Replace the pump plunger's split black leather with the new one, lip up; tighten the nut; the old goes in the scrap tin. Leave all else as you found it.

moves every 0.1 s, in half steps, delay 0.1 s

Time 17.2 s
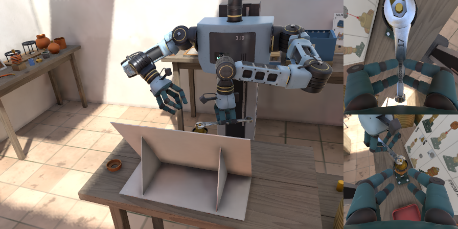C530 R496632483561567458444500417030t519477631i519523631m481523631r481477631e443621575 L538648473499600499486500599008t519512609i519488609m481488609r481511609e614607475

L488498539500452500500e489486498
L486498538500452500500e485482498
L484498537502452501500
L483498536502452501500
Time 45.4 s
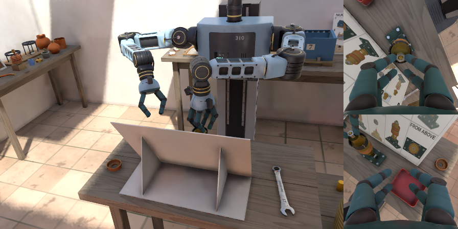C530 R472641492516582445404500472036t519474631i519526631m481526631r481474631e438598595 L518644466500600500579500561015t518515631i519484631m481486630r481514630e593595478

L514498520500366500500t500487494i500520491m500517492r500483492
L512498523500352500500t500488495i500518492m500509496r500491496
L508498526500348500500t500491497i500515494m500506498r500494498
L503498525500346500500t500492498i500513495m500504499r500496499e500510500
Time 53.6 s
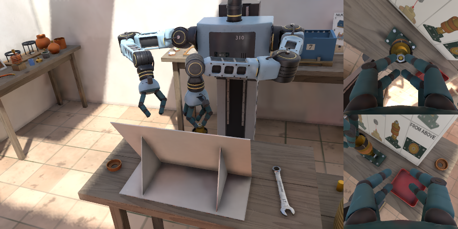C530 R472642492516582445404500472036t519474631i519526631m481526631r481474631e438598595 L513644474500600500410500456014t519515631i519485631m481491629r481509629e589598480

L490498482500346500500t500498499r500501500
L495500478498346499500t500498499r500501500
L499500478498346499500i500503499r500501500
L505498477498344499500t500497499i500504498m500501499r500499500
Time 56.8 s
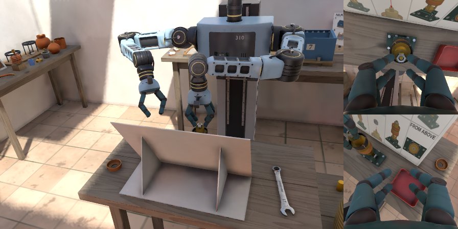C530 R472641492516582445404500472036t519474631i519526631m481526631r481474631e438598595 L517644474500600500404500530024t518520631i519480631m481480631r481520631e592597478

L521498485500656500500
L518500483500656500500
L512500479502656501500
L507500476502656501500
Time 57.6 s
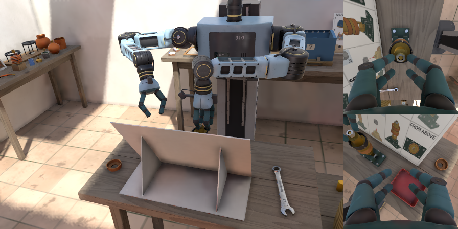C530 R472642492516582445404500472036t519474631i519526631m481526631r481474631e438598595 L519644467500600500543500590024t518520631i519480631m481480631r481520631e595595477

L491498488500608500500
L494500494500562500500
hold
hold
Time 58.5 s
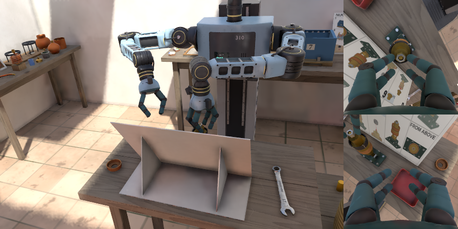C530 R472641492516582445404500472036t519474631i519526631m481526631r481474631e438598595 L518644465500600500585500552022t518519631i519481631m481481631r481519631e593594478

L507498504500470500500t500498499i500504499m500503499r500497499
L511498509500434500500t500492496i500514494m500513495r500487495
L515498514500396500500t500485493i500523489m500522490r500478490e509512496
L514498520500368500500i500523488m500520490r500480490
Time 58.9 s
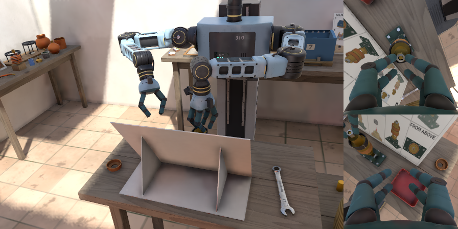C530 R472642492516582445404500472036t519474631i519526631m481526631r481474631e438598595 L518644466500600500576500565014t518515630i519485631m481487630r481513630e594594478

L512498523500354500500t500485494i500523489m500513494r500487494
L508498526500348500500t500487495i500521491m500510495r500490495
L503498525500344500500i500519492m500509496r500491496
L498498527500344500500t500489496i500518492m500508496r500492496
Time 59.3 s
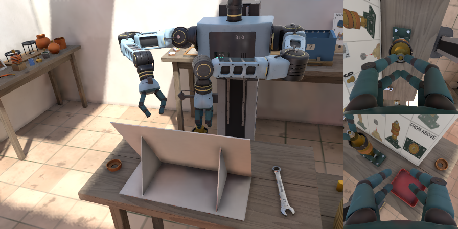C530 R472642492516582445404500472036t519474631i519526631m481526631r481474631e438597595 L520644469500600500511500599011t518514630i519486630m481494627r481506627e596596477

L493498524500344500500t500490496i500517492m500507497r500493497
L488498521500344500500t500490497i500516494m500506498r500494498
L485498517500344500500t500491497i500515494m500505498r500495498
L483498513500346500500m500504498
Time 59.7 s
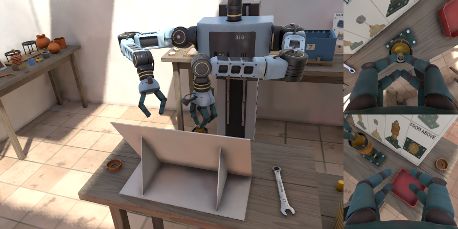C530 R472642492516582445404500472036t519474631i519526631m481526631r481474631e438597595 L518644473500600500432500574012t518514630i519486630m481494627r481506627e595597478

L480498509500346500500t501492497i500513495m500503498r500497498
L479498504500344500500t500493498i500511496m500502499r500498499
L478498498500344500500t500494498i500510496m500501500r500499500
L481498493500344500500r500499500
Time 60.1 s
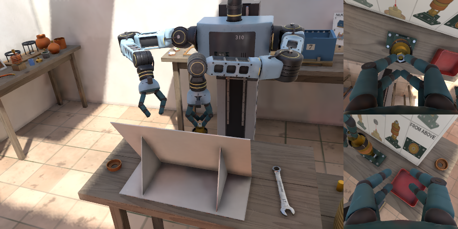C530 R472642492516582445404500472036t519474631i519526631m481526631r481474631e438598595 L515644474500600500400500498012t519514630i519486631m481493628r481507628e591597479

L481498489500346500500m500501500r500499500
L486498485500346500500i500509497
L490498482500346500500t500495498m500500499r500500499e480506509
L495498478498344499500i500508497m500499500r500501500e488508509
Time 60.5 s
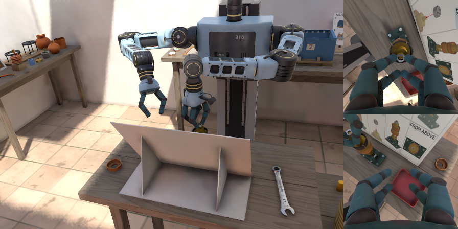C530 R472641492516582445404500472036t519474631i519526631m481526631r481474631e438598595 L512644472500600500436500423013t518514631i519485631m481493628r481507628e587597480

L499498478498344499500e489510507
L505498477498344499500t501494498i500510496m500501500r500499500
L509498477500346500500t501493498i500512496m500503499r500497499
L514498480500346500500
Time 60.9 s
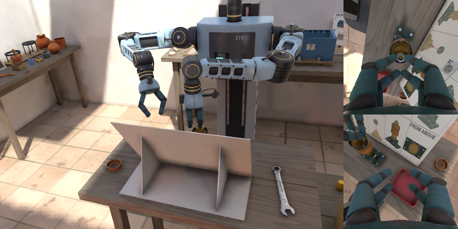C530 R472642492516582445404500472036t519474631i519526631m481526631r481474631e438598595 L511644469500600500516500401013t518515630i519485631m481492628r481508628e586599481

L518498483500352500500t500492498m500503499r500497499
L515498490500392500500t500493498m500502499r500498499
L510498495500438500500t500494498i500510496m500501500r500499500
Lt500496499i500508497m500499501r500501501
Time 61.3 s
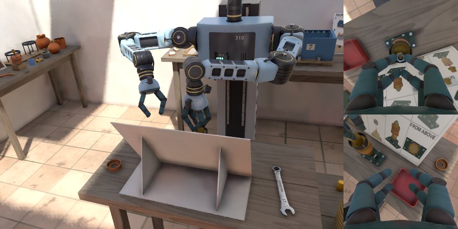C530 R472641492516582445404500472036t519474631i519526631m481526631r481474631e438598595 L512644466500600500581500442013t519514631i519485631m481493628r481507628e587600481

Lt500497499i500506498m500497501r500503501
Li500505498m500496501r500504501
Lt500498499i500504498m500496501r500504501
Li500503499
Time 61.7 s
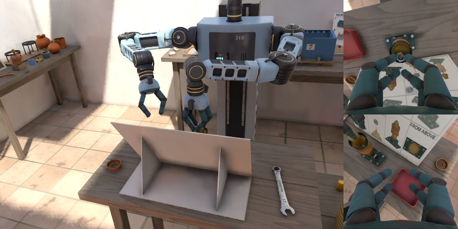C530 R472641492516582445404500472036t519474631i519526631m481526631r481474631e438598595 L513644465500600500587500451014t519515631i519485631m481491629r481509629e587600481

L501500503500510500500t500499500i500501500m500501500r500499500
L500500504500526500500t500501500i500499500
L495500509499564502500t500503500i500497500m500499500r500501500
L491498515499604502500t500505500i500495500m500496500r500504500
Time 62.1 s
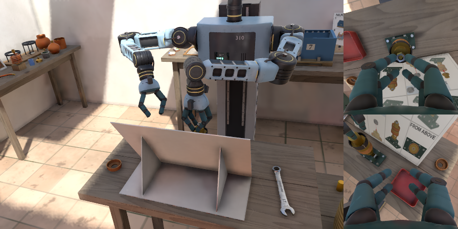C530 R472641492516582445404500472036t519474631i519526631m481526631r481474631e438598595 L513644465500600500585500447015t519515631i519484631m481490629r481510629e587600481

L490498520499634502500i500496500m500495500r500505500
L493498524500648500500i500498500m500494501r500506501
L496498526500654500500m500494501r500505501
L501498526500656500500m500495501r500505501
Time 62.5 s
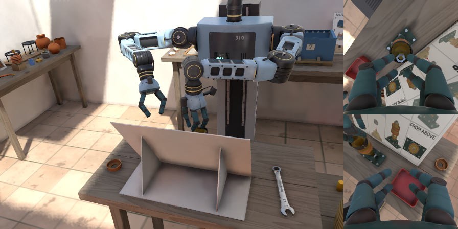C530 R472641492516582445404500472036t519474631i519526631m481526631r481474631e438598595 L511644468500600500537500407024t519520631i519480631m481485629r481515629e586599481

L506498525500656500500m500497501
L512500523500656500500m500498501r500502501
L518500520500656500500
L521498520502656501500
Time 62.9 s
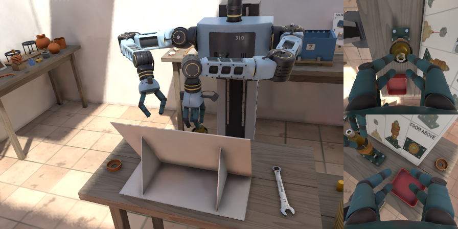C530 R472641492516582445404500472036t519474631i519526631m481526631r481474631e438598595 L511644472500600500454500411024t519520631i519480631m481481631r481519630e587598481

L524498514502656501500
L526498511502656501500
L528500503500656500500
L526500499500656500500
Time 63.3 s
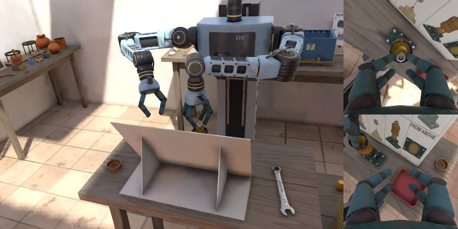C530 R472641492516582445404500472036t519474631i519526631m481526631r481474631e438598595 L514644474500600500403500477024t519520631i519480631m481480631r481520631e590597479

L525498494500656500500
L523498488502656501500
L521498485502656501500
L519500481500656500500
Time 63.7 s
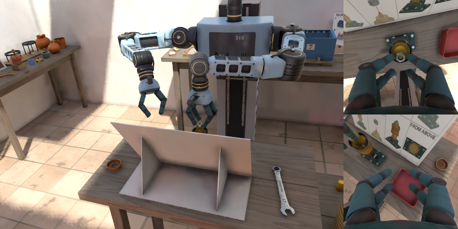C530 R472641492516582445404500472036t519474631i519526631m481526631r481474631e438598595 L518644473500600500419500558024t519520631i519480631m481480631r481520631e594596478

L512500479499656502500
L507498476499656502500
L502498478500656500500
L497498477500656500500
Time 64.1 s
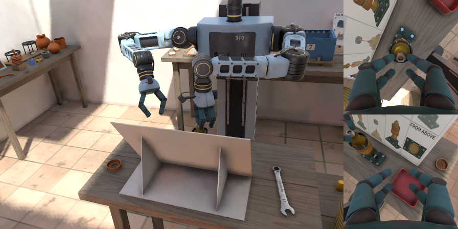C530 R472641492516582445404500472036t519474631i519526631m481526631r481474631e438598595 L520644470500600500491500600024t519520631i519480631m481480631r481520631e596595477

L491498480500656500500
L490498482500648500500
L491500488500608500500
L496500495500562500500
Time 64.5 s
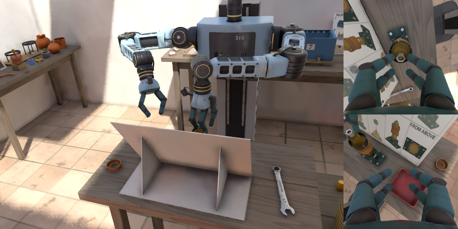C530 R472642492516582445404500472036t519474631i519526631m481526631r481474631e438598595 L518644466500600500569500573024t519520631i519480631m481480631r481520631e594594478

hold
hold
hold
hold
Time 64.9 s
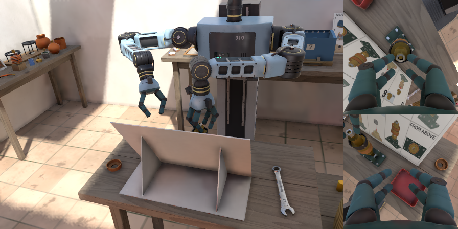C530 R472641492516582445404500472036t519474631i519526631m481526631r481474631e438598595 L518644465500600500586500552024t519520631i519480631m481480631r481520631e593594478

L503498502499496502500t500495500i500506500m500505500r500495500
L503498502499492502500
L506498501500484500500t500495500m500505500
L507498504500470500500t500494498i500510497m500510497r500490497
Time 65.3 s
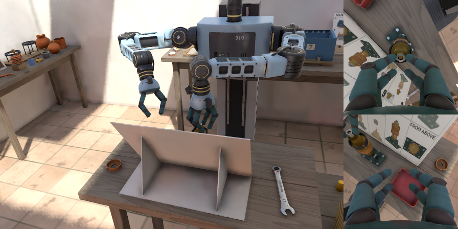C530 R472641492516582445404500472036t519474631i519526631m481526631r481474631e438598595 L518644466500600500584500554016t519516631i519484631m481484631r481516631e593594478

L511500509500434500500t500489495i500517492m500516493r500484493
Re499504497 L514500515500394500500e511512497
L514498520500364500500t500491497i500514494m500507497r500493497
L512498523500350500500t500493498i500512496m500503499r500497499
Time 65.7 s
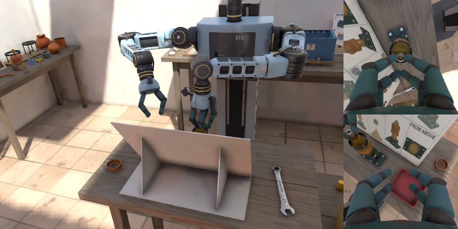C530 R472642492516582445404500472036t519474631i519526631m481526631r481474631e438598595 L519644467500600500558500582012t519514630i519486631m481494627r481506627e595595477

L508498526500344500500
L502498527500342500500i500512496m500503499r500497499
L496498526500342500500t500494498i500510496m500502500r500498500
L493498524500342500500i500509496m500501500r500499500
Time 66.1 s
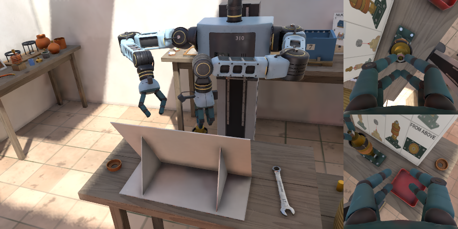C530 R472641492516582445404500472036t519474631i519526631m481526631r481474631e438598595 L520644471500600500477500597013t519514631i519485631m481493628r481507628e596596477

L488498521500342500500t500495498i500508497m500499500r500501500
L485498517500342500500t500496499i500507498m500498501r500501501
L481498512500342500500t500497499i500506498m500498501r500502501
L479498508500342500500e472508511
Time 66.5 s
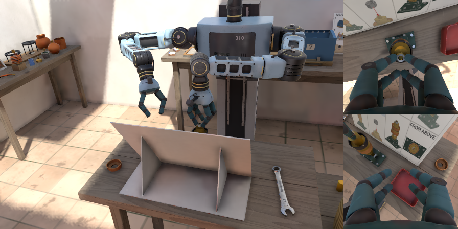C530 R472641492516582445404500472036t519474631i519526631m481526631r481474631e438598595 L517644474500600500411500546013t519515631i519485631m481492629r481508629e594596478

L477498503500342500500e471512513
L479498497500342500500i500505498m500499500r500501500e474508512
L480500490500342500500e477504512
L482498487498342499500m500499500r500501500e474502512
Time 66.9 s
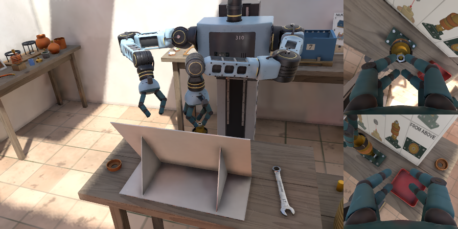C530 R472642492516582445404500472036t519474631i519526631m481526631r481474631e438598595 L513643474500600501408500462014t519515631i519485631m481491629r481509629e590598479

L487498483498342499500i500506498r500499500
L491498480498342499500t500495498i500508497m500502499r500498499
L496498479500342500500i500509497m500503499r500497499
L502498478499344502500
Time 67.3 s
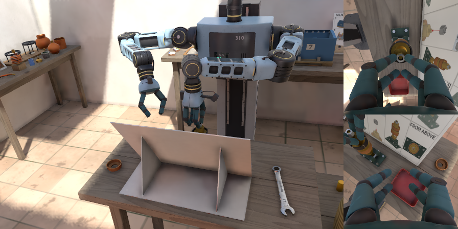C530 R472642492516582445404500472036t519474631i519526631m481526631r481474631e438598595 L511643471500600500470500405014t519515631i519485631m481491629r481508629e586598481

L506498478500344500500t500495499i500510497m500502499r500498499
L511498478498342499500i500509497
L516498482500342500500
L519498484498350499500i500508497m500499500r500501500
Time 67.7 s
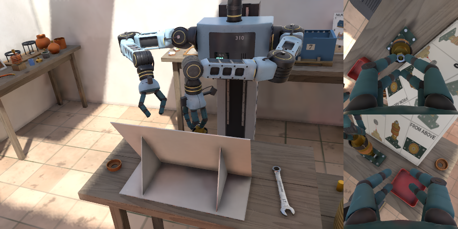C530 R472641492516582445404500472036t519474631i519526631m481526631r481474631e438598595 L511643467500600500553500415013t518515631i519485631m481493628r481507628e586598481

L516500489500390500500t500496499i500506498m500498501r500502501
Lt500497499i500505498m500497501r500503501
Lt500498499i500504498r500503501
Li500504499m500497501r500503501
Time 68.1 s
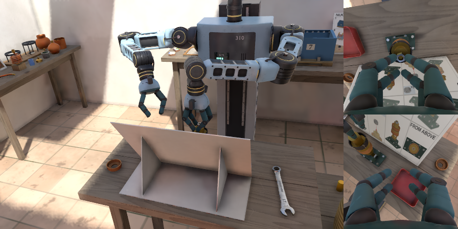C530 R472641492516582445404500472036t519474631i519526631m481526631r481474631e438598595 L513643465500600500590500457014t519515631i519485631m481491629r481509629e588599481

L503498502m500499501
Lt500495498i500508497m500503499r500497499
Lt500494498i500510496m500505498r500495498
hold
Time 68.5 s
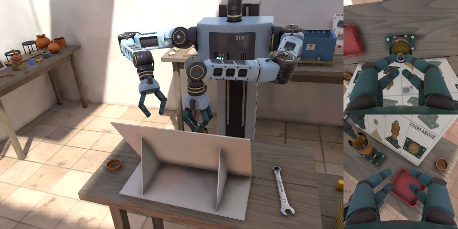C530 R472642492516582445404500472036t519474631i519526631m481526631r481474631e438598595 L513643465500600500591500459013t519515631i519485631m481490629r481510629e588599480

L502496501
L502492501
L502488501i499509497m500501500r500499500
L503484502
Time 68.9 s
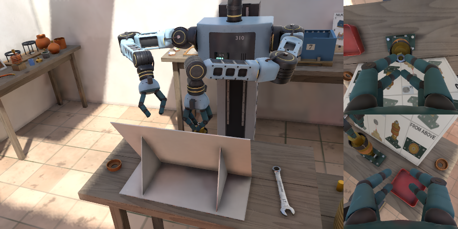C530 R472641492516582445404500472036t519474631i519526631m481526631r481474631e438598595 L513643465500600500591500459013t519515631i519485631m481493628r481507628e588599480

L503480502
L503478502
L503480502t500495499i499508498m500501500
L503484502i499507498m500499500r500501500
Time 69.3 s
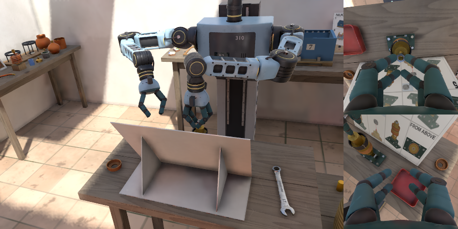C530 R472641492516582445404500472036t519474631i519526631m481526631r481474631e438598595 L513640465500600500591500459013t519515631i519485631m481493629r481507629e588598480

Lt500496499i499507498
Lt500497499i499506498m500498501r500502501
Lt500498499i499505498m500497501r500503501
Li499504499m500497501r500503501
Li499503499m500497501r500503501
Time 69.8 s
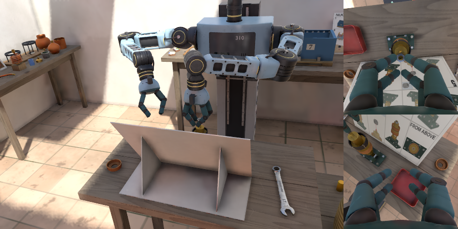C530 R472641492516582445404500472036t519474631i519526631m481526631r481474631e438598595 L513639465500600500591500459014t519515631i519485631m481491629r481509629e587597480

L502498501i499504498m500499500r500501500
Lt500496499i499507498m500502500r500498500
Lt500495499i499508497m500504499r500496499
L509494501t500494498i499509497m500505498r500495498
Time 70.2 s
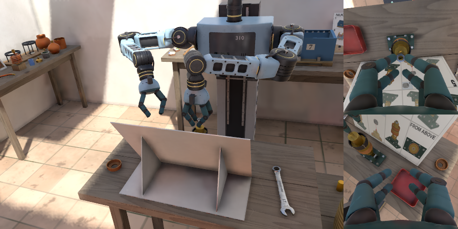C530 R472641492516582445404500472036t519474631i519526631m481526631r481474631e438598595 L513638465500600500591500459014t519515631i519485631m481489630r481511630e587597481

L535478493t500495498i499508497m500502499r500498499
L564462487497498501500t500496499i499506498m500499500r500501500
L583464482489498507500t500498499i499505498m500497501r500503501e592486467
L594478484478500513500i499504499m500497501r500503501
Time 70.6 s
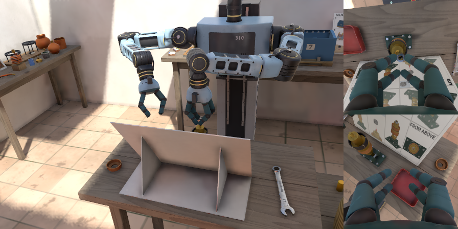C530 R472642492516582445404500472036t519474631i519526631m481526631r481474631e438598595 L517636464500600500591500459013t519514631i519485631m481492629r481508629e591596479

L600498486470500519500i499504499m500497501r500503501
R507498500502502501500 L604512486466500521500t500497499i499505498m500499500r500501500
R532494489512506503500 L609520486466500521500t500495499i499508497m500503499r500497499
R565488474526508504500 L610524485466500521500t500494498i499510496m500505498r500495498e651534509
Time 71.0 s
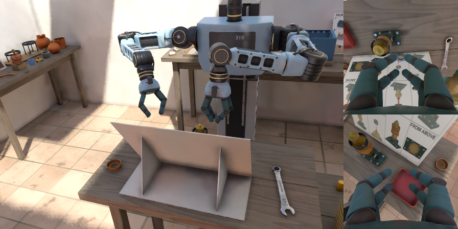C530 R472641492516582445404500472036t519474631i519526631m481526631r481474631e438598595 L531634461491598485591502459014t519515631i519485631m481489630r481510630e611597474

R592482460535510507500e532640316 L613528484466500521500i499510497
R607476450541512509500e548596286 L615528480465500523500t500495498i499508497m500502499r500498499
R614472450544512512500e559538283 L616528482463500522500t500496499i499507498m500500501r500500501
R618470452544512512500e565486296 L614526485466500521500i499506498m500499501r500501501
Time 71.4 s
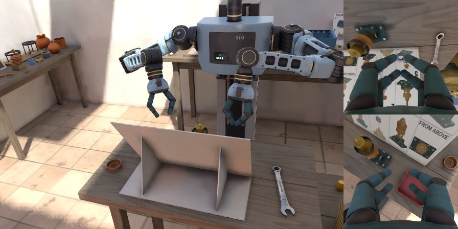C530 R483640487513590458403503478036t519474631i519526631m481526631r481474631e442618573 L548638457478592466591506458013t519514631i519485631m481493628r481507628e636601477

R617472454544512512500e567446319 L584518492475500515500t500497499i499506498m500498501r500502501
R613474456544512512500e570420341 Lt500497499i499505498m500498500
R600482458542512511500e573414367 Lt500498499i499504499m500497501r500503501
R586490463540512510500e575416391 L504500500i499503499m500497501r500503501
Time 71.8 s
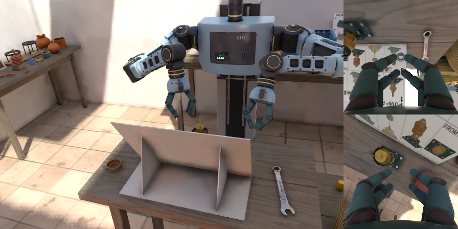C530 R502636480505598481401502485036t519474631i519526631m481526631r481474631e452613542 L563641455470583452590508457013t519515631i519485631m481491629r481509629e655603486

R566504472528510508500e558434427 Li499503499
R546516481e536456459 Lt500497499i499505498m500501500r500499500
R526524492504502500500e515474483 Lt500496499i499508498m500503499r500497499
R511524497e502488497 Lt500495498i499508497m500504498r500496498
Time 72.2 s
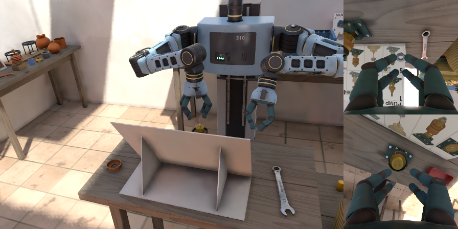C530 R513637475499600500400499490036t519474631i519526631m481526631r481474631e462602528 L564641454470582452590508457014t519515631i519485631m481489630r481511630e656603486

Re496494502 Lt500495499i499508498
Lt500496499i499506498m500501500r500499500
Li498506498m500499501r500501501
L501498503499500502500i498506498m500498501r500502501
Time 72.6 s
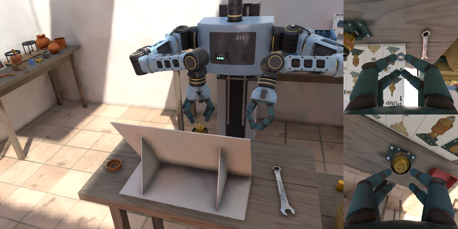C530 R515640474500600500400500491036t519474631i519526631m481526631r481474631e463600528 L564641455470582452590508457013t519515631i519485631m481492629r481508629e656603486

R501500503 Lt500497500i498504499m500498501r500503501
Lt500498500i498504499m500497501
Li499503499r500503501
Lt500498499i499503499m500497501
